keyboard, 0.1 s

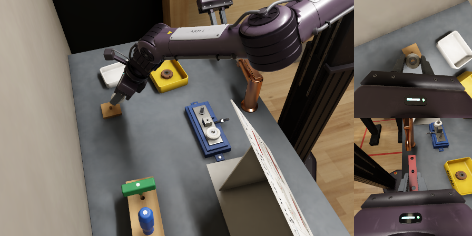R 140 649 908, 22 66 -72, -95 0 -30, 21. L -196 698 653, -55 83 11, 21 1 98, 41. Base. Camera 774, -1 78 63, 100 2 0

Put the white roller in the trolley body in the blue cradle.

R> x21 L> d22 r8 s3 e1 x10
